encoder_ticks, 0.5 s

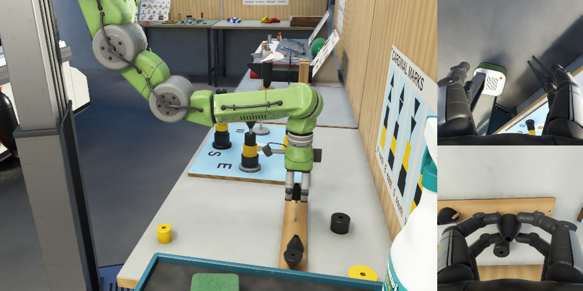R joints 19 16 15 66 140 118 54, 527 -353 69, 1 0 -100, 40 92 0, 20, tips 19 -19 129, 18 17 130, -18 15 129, -18 -19 131. L joints 82 -12 80 46 117 152 -132, 145 622 257, 0 0 -100, 97 23 0, 126, tips 18 74 147, 18 -74 147, -18 -74 147, -18 74 147. Torso joints 803. Base. Camera 159 -1181 598, 18 90 -40, 98 -20 -1
2269,2226,2219,2799,3645,3392,2668,20,19,-19,129,18,17,130,-18,15,129,-18,-19,131,2975,1915,2957,2573,3376,3777,551,126,18,74,147,18,-74,147,-18,-74,147,-18,74,147,803,0,0,2048

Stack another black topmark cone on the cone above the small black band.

2245,2194,2260,2831,3600,3465,2619,5,18,-9,122,18,-6,115,-18,-6,115,-18,8,113,2976,1917,2956,2572,3377,3776,551,126,18,74,147,18,-74,147,-18,-74,147,-18,74,147,803,0,0,2048
